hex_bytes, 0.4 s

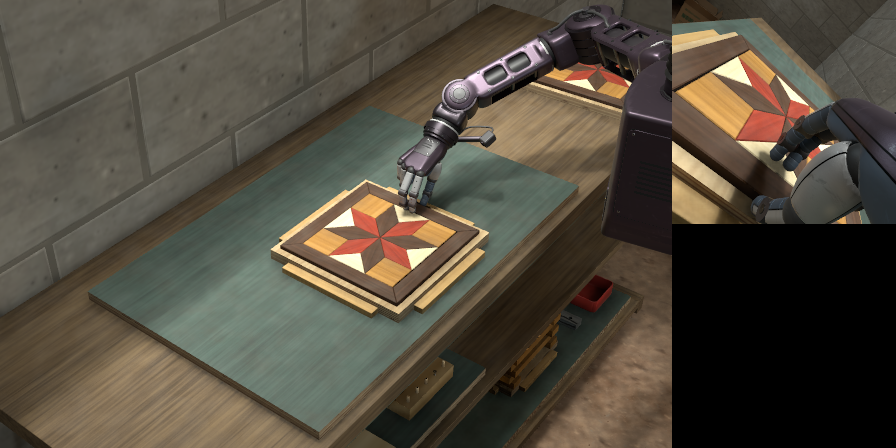R 134 1048 1475, -18 96 -21, -61 -28 -74, 30, tips 14 19 104, 20 61 106, 6 62 105, -8 36 47, -18 35 43. Base. Camera 1924, -1 60 80, 100 1 0

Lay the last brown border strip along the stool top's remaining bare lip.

80685173BA818207EA85D7F47EB803800800800800800800800800800800800800800800800
